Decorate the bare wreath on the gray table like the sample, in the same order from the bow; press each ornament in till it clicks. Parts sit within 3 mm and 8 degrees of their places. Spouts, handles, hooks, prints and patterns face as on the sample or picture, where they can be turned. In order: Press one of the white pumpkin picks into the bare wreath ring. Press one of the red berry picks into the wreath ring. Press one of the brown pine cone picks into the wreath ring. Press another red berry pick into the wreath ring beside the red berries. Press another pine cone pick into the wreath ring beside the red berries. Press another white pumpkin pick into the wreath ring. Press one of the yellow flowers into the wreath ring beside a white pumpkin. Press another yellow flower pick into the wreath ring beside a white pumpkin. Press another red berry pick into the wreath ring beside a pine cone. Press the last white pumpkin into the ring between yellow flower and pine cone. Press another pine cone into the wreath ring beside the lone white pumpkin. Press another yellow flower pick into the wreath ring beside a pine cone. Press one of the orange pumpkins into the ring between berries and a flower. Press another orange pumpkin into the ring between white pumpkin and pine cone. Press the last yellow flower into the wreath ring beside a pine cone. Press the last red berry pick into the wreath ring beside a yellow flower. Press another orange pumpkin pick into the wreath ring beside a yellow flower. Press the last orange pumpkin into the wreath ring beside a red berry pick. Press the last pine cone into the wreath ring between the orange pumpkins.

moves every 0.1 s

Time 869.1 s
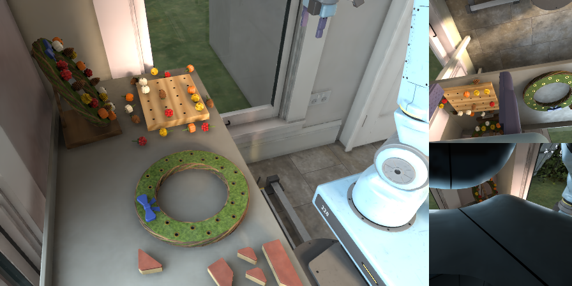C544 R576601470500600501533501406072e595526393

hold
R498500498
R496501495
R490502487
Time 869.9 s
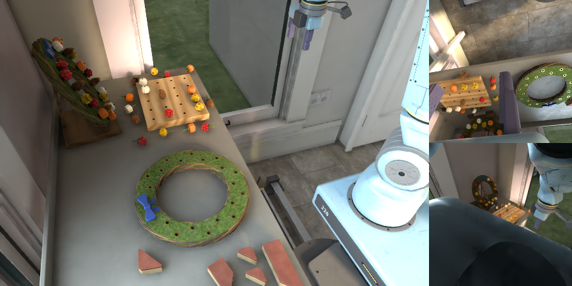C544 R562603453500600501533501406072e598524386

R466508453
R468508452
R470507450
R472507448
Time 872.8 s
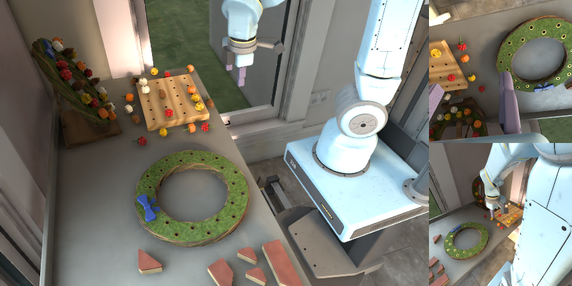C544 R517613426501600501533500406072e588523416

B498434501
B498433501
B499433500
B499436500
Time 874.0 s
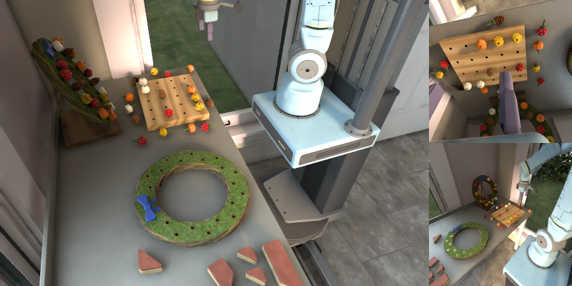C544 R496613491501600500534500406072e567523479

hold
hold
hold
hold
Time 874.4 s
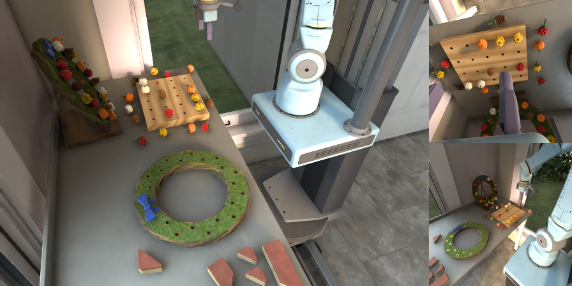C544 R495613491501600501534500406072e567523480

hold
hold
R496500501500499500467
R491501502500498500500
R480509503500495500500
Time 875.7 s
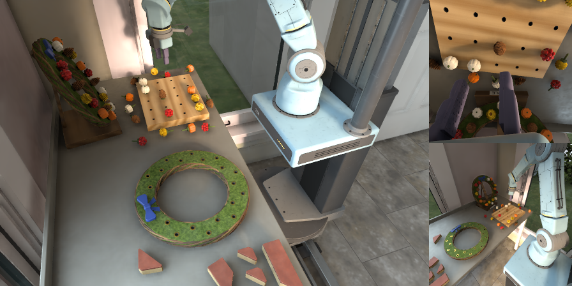C544 R456640498500600500565500424039e520539489

R456541507500489501500
R462540506500491500500
R472534504500493500500
R484523503500496501500
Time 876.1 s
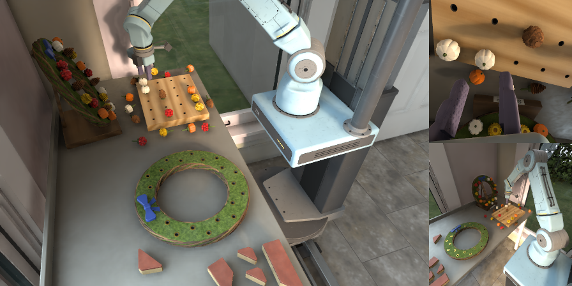C544 R440657500501600500575499434039e502554493

R493512502500498501500
R498505501
hold
hold
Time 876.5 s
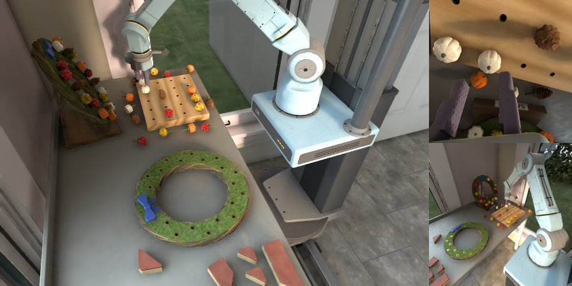C544 R438661501500600500576500435039e500556494

hold
R501509499
R502518499
R502521499
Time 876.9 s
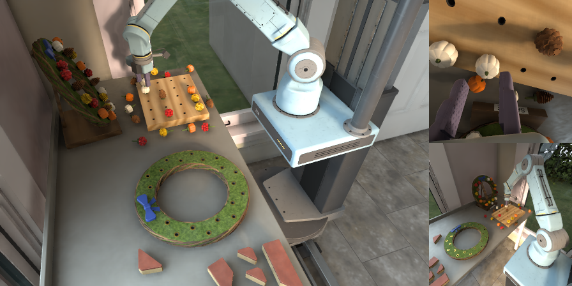C544 R438663500500600500576500435039e498558494

R501518500
R500515500500500501500
R499511500
R499506501
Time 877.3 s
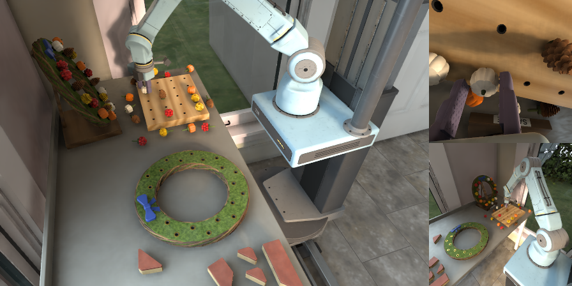C544 R438671500500600500576500435039e496561495

hold
R499500501
R499499501500500500461
hold
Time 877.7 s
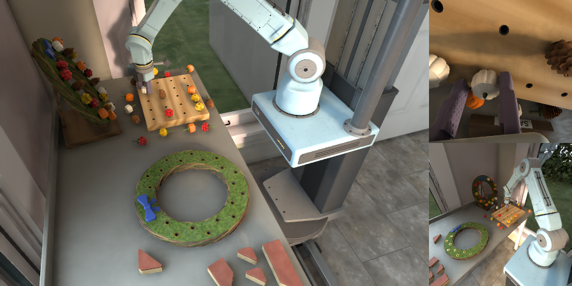C544 R438672501499600500576500435036e495562495

R500500500
hold
hold
hold
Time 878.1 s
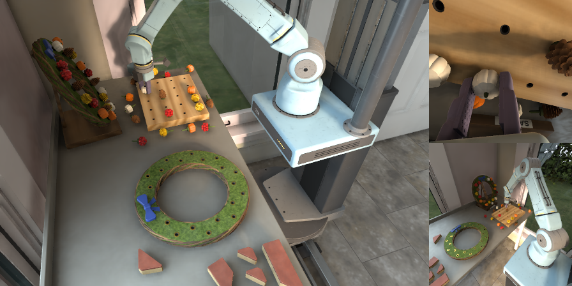C544 R438672501499600500576500435028e495562495

hold
hold
R500496500
R501491499
R501480497
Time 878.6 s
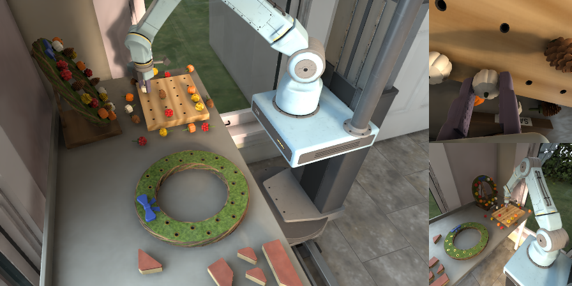C544 R438670501499600500576500435028e496561495

R502472490500499500500
R506472471500496500500
R510482453500494499500
R511489443500493499500
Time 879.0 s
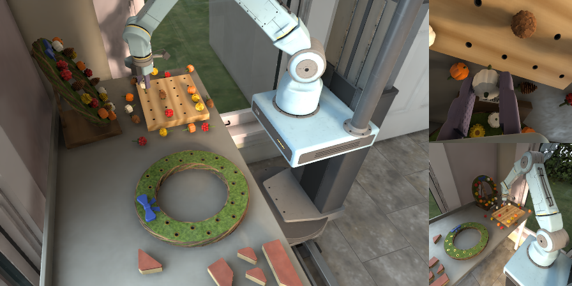C544 R440659489500600500579500439028e501553488

R512492442500492500500
R513494442500492500500
R512496441500492500500
R512498442500492500500
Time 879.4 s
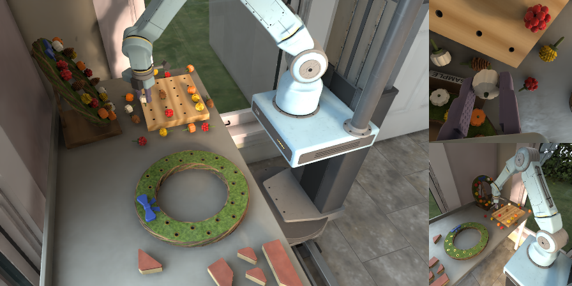C544 R445657467500600500585500448028e505550475

R512498441500492500500
R512499442500492500500
R512499442500492500500
R512500443500493500500
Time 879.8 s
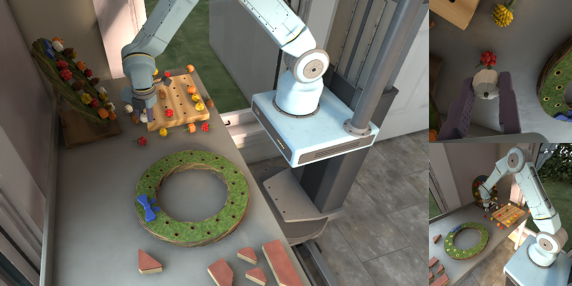C544 R450656438500600500592500460028e506550462

R512501442500492500500
R512503441499492500500
R512504441499492500500
R512505442500492500500
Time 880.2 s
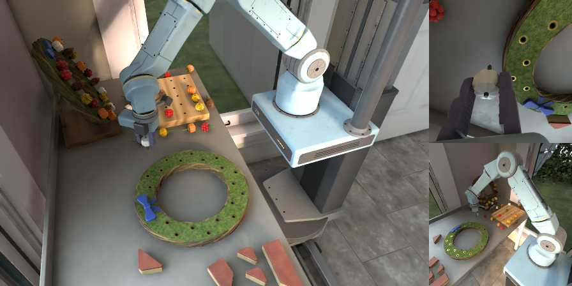C544 R455657415500600500595500470028e507554449

R512507443500493500500
R509509453500494500500
R507511464500495500500
R505510478
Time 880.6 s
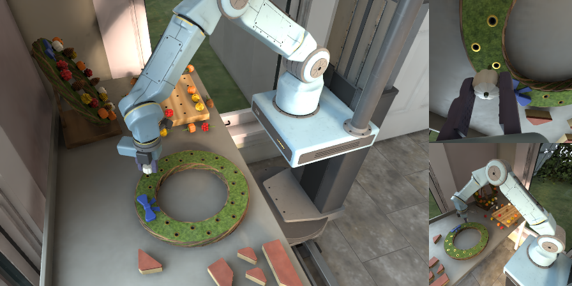C544 R459660393500600500598500480028e507561437

R503507490499499500500
R500503497
hold
hold
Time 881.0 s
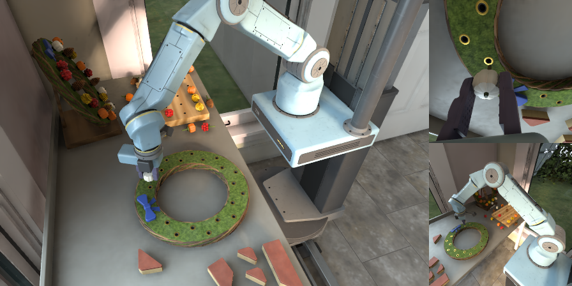C544 R460663388500600499598500481028e506563435

hold
R499501500
R498503500
R497504500
R498505500
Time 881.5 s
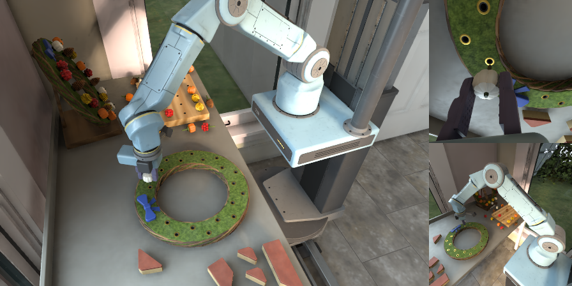C544 R459664388500600499598500481028e506563435

R499506500
R500506500
R500505500
R500505500
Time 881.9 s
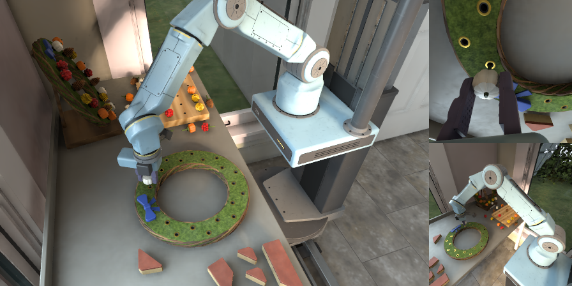C544 R459666388500600499598500481028e505565434

R500506500
R500506500
R500506500
R500506500
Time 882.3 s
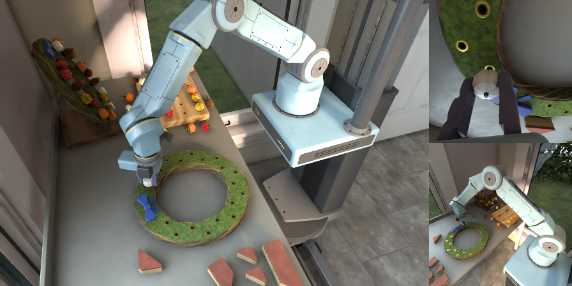C544 R459669388500600499598500481028e504566434

R500506500
R500505500
R500505500
R500506500
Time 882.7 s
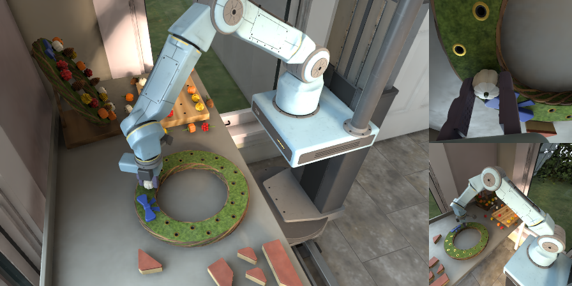C544 R459671388500600499598500481028e503567433

R500508500501500500500
R500509500
R500512500
R500514500
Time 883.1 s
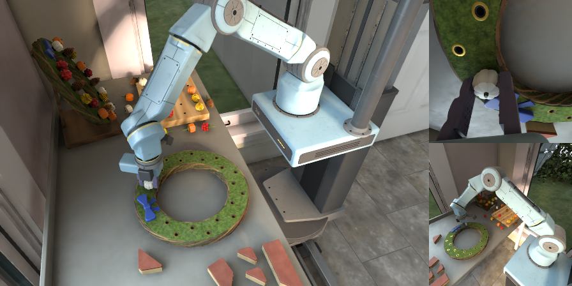C544 R459671388499600500598501481028e503568433

R499501499
hold
R500501500
hold
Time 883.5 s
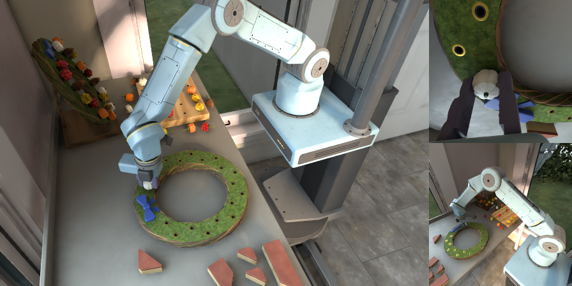C544 R459671388499600500598501481028e504568433

hold
hold
R501501500500500499510
R501501500500500499507
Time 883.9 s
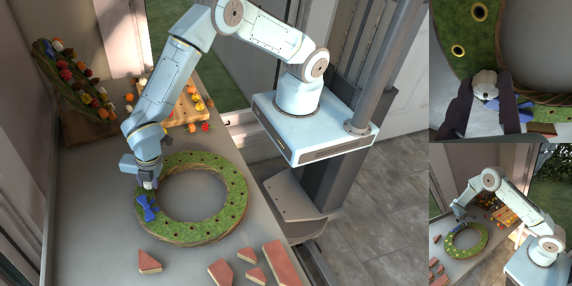C544 R459671388500600500598500481035e504568432

hold
hold
R500499500
R501499500
R502497500
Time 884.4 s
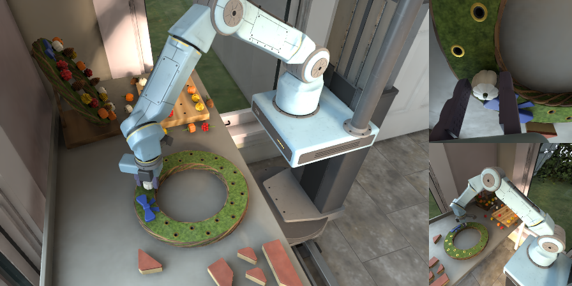C544 R459671388500600500598500481036e504568433

R502494500
R500488503499502501500
R498481510498508503500
R495478519496517505500
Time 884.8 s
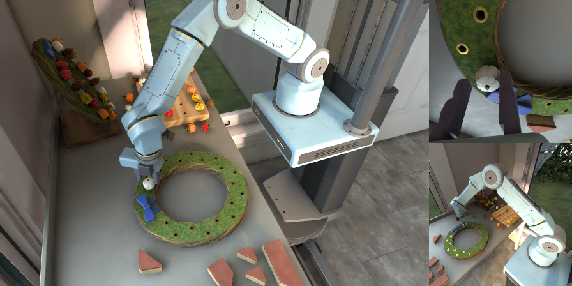C544 R459666390498600499597502476036e506563435

R492483530494526507500
R490491537493531508503
R489496540492533509500
R489499540492534509500
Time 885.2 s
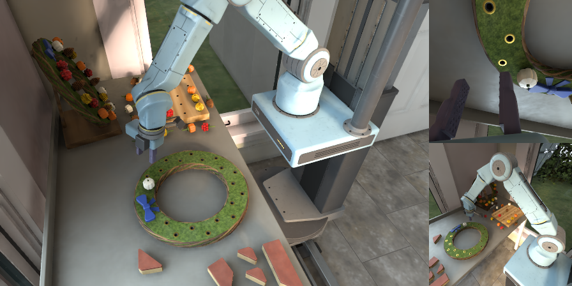C544 R455661405483598492577508436039e512553442

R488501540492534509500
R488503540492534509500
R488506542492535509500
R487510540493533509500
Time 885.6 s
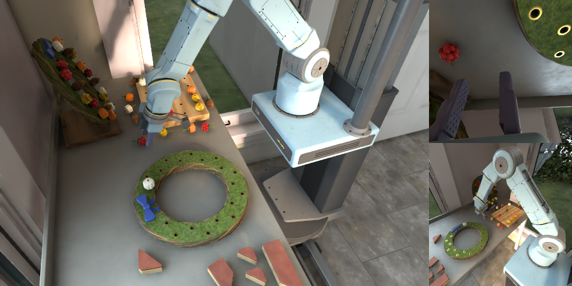C544 R450662423466594493534505406039e515550443

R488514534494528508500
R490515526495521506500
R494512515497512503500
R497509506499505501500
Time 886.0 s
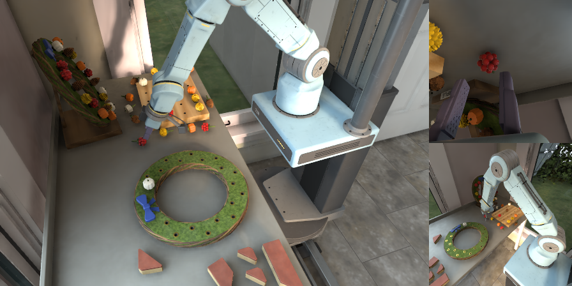C544 R446668434456590499502499400039e513553440

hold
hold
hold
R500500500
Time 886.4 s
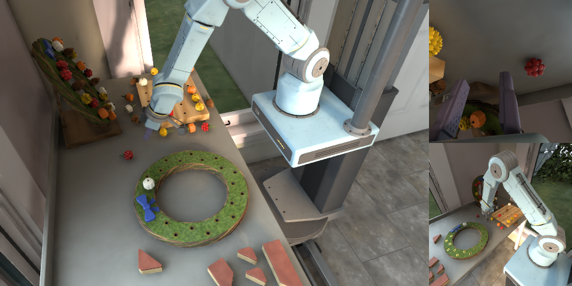C544 R446669435456590499501499400039e512554440

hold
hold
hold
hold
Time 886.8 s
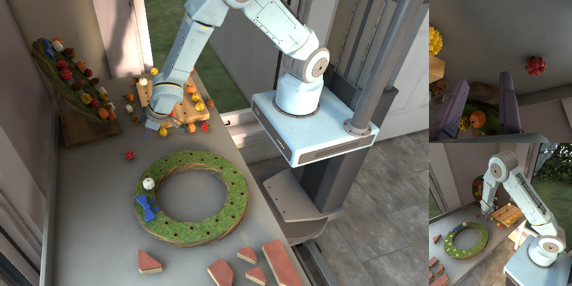C544 R446669435456590499501499400039e512554440

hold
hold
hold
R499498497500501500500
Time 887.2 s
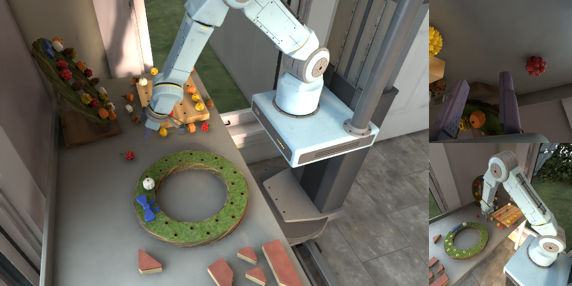C544 R446669435456590499501499400039e512554440

R497495493500503499500
R492493482500507498500
R486493471501511496500
R483498465501512496500
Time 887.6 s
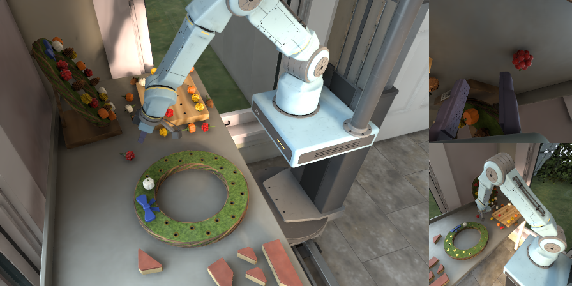C544 R442666427459591504491500400039e515556431

R484502468500512497500
R489505479500508498500
R494506490500503499500
R498505498
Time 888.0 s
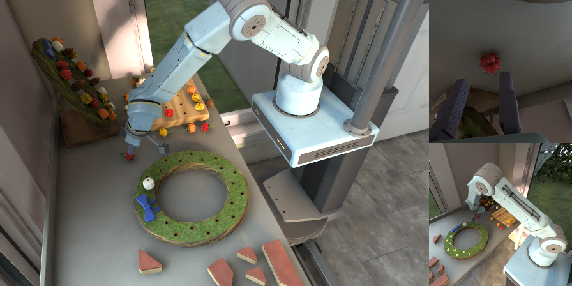C544 R437668418463593508479501402039e515564422

hold
R500500500
hold
R499501500
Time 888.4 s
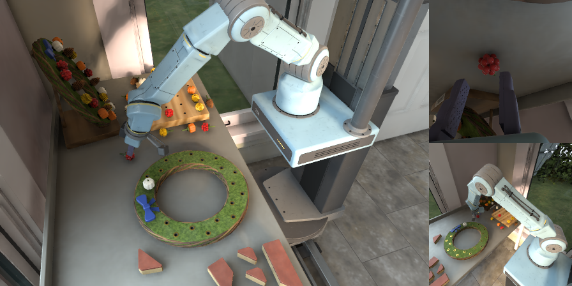C544 R437669417463593508479500402039e515565422

R496508500500501500500
R493515500
R492518501499501499500
R493515501
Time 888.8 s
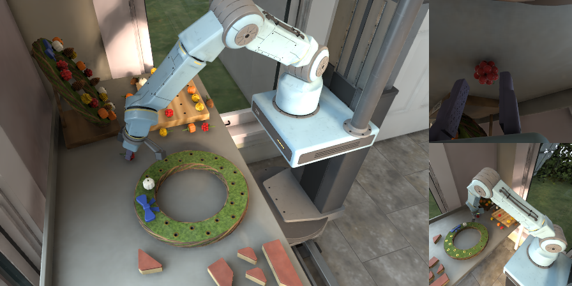C544 R435674418464593508478500403039e512569421

R495513501500500500500
R497510501
R498505502
R499501502
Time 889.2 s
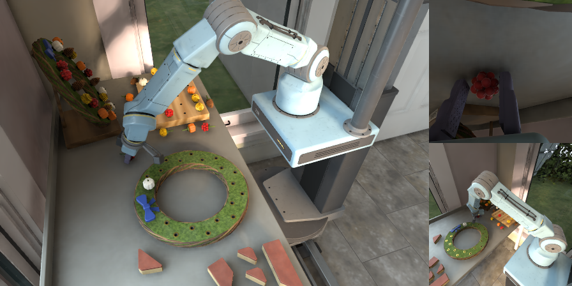C544 R433678418464593508478500403039e509572421

hold
hold
R500500500500500500462
hold
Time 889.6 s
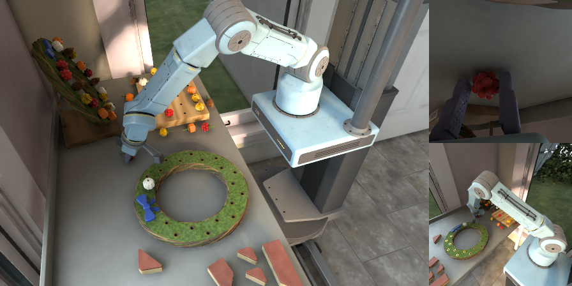C544 R433678419464593508478500403032e509572421

hold
hold
hold
hold
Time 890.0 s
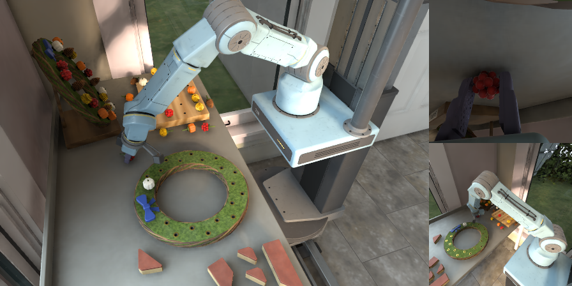C544 R433678419464593508478500403030e509572421

hold
hold
R500496500
R501490500
R502479498499501499500
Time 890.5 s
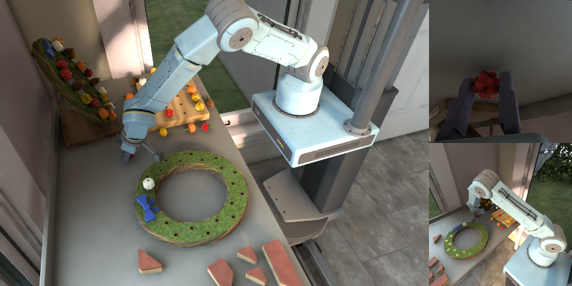C544 R433676419464593508478500403029e510571422

R504469494497502497500
R511467483491507493500
R518472472485512488500
R522479467481515485500
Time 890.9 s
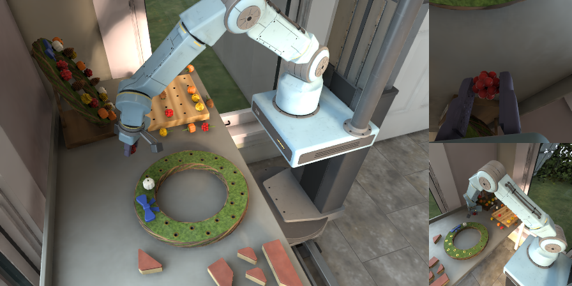C544 R438663411474596499467490406029e513562426

R523483465480516483500
R523486463480516483500
R522489463480515484500
R522490464480515484500
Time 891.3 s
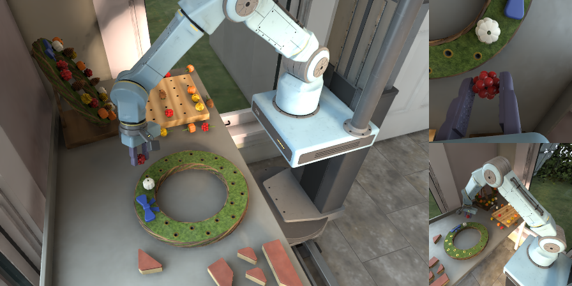C544 R449656394495595470439474425029e512558433

R523492463479516483500
R523493463479516483500
R522494463479516483500
R521495463480516483500
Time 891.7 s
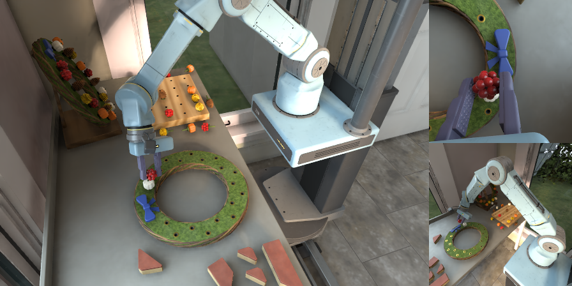C544 R458653378507582443417473451029e509558437

R521497463480516484500e491505505
R521499464480516484500e490507504
R520501464479516483500
R519505464479517483500
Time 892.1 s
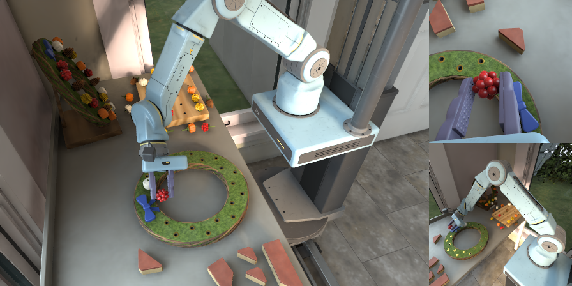C544 R467653362507558419403484480029e505561439

R518509467481516484500
R516515472484514487500
R511520479487511490500
R507519488492506494500
